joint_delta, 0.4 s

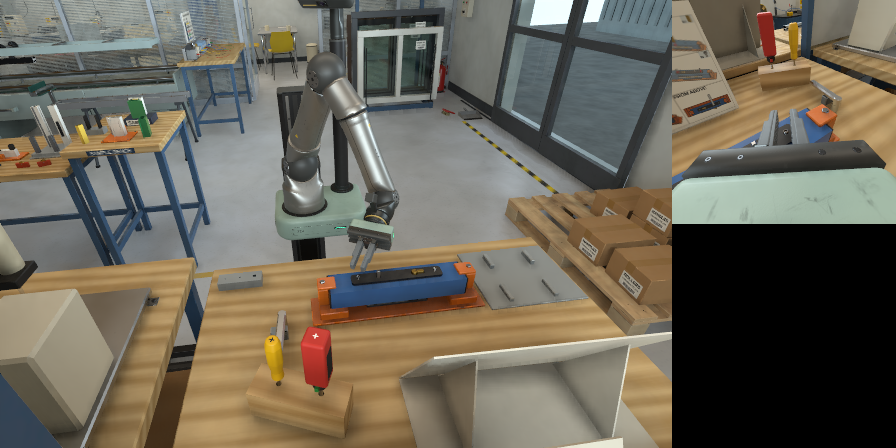R joints -21 27 17 131 -107 71 -26, 525 116 129, 82 -47 -31, -50 -87 0, 16. Torso joints 481. Base. Camera 1235 -1 716, -83 8 -54, 12 99 -4

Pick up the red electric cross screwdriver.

R525466494480499448447534
